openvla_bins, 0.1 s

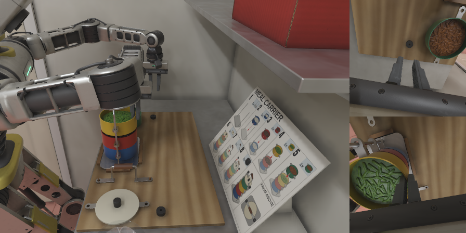R -135 -3 849, -4 87 50, 100 1 5, 5. L -88 -126 1078, -4 87 50, -100 -4 -2, 20. Base. Camera 599, 4 -87 -50

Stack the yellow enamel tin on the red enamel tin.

128 130 129 128 128 128 1 128 128 128 128 128 128 47 128 128 128
